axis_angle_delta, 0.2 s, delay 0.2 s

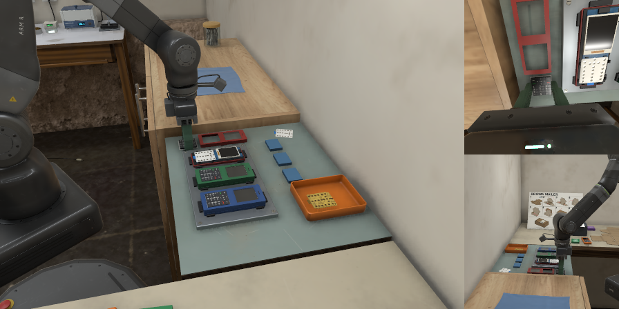R 409 -161 14, 0 0 -100, -54 -84 0, 39. Camera -47 -774 469, 59 59 -55, 70 -71 -1

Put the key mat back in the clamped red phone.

position: 0.0 -0.2 1.7; gripper: 3.6
